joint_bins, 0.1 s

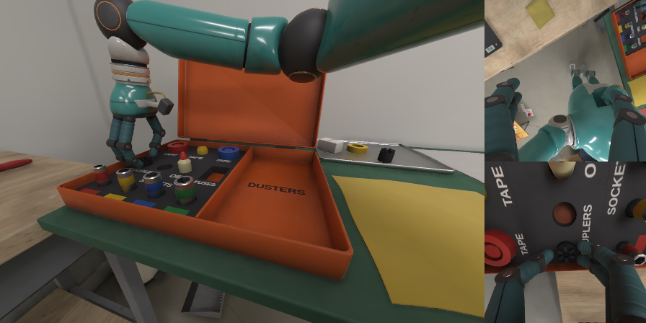R joints 79 40 -54 75 74 -92 -73, 573 -133 945, 11 6 -99, -51 86 -1, 34, tips 0 -26 145, 12 25 147, -12 25 147. L joints -6 147 56 84 -32 113 -48, 290 234 1353, 0 0 -100, 0 -100 0, 126, tips 0 75 145, 12 -74 147, -12 -74 147. Torso joints 482. Base. Head -43 23. Camera 176 -63 1074, 67 -63 -39, -68 -73 0

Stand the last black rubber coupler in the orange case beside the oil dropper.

128 128 128 128 128 128 128 80 128 128 128 128 128 128 128 128 128 128 128 128 128 128 128 128 255 128 128 128 128 128 128 128 128 128 128 128 128 128 128 128
